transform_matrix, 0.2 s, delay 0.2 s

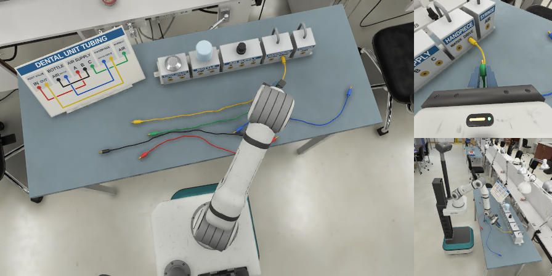R 559 -349 84, 61 -49 -63, -62 -78 0, 14. Base. Camera 108 18 1367, 21 -3 -98, -16 -99 0
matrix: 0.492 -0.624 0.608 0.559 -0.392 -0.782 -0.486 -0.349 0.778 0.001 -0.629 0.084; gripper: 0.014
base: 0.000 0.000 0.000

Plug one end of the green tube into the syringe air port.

matrix: 0.582 -0.352 0.733 0.585 -0.227 -0.936 -0.268 -0.409 0.781 -0.011 -0.625 0.082; gripper: 0.000
